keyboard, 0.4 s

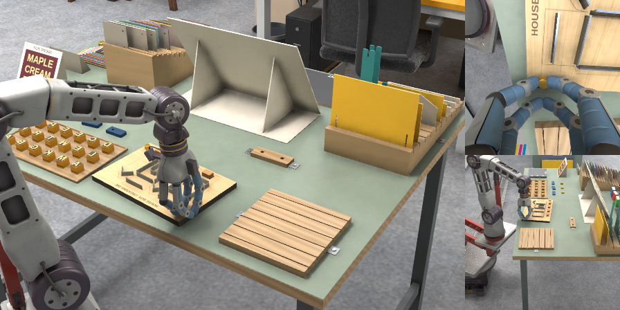R -129 884 1204, 9 99 -6, 58 -1 81, 8, tips 18 -11 146, 18 13 146, -18 6 145, -18 -5 145. Base. Camera 1758, -1 53 85, 100 3 0

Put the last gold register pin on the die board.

> r5 s1 z3 thumb 0 -8 3 index 0 9 3 middle 0 10 4 ring 0 -10 3
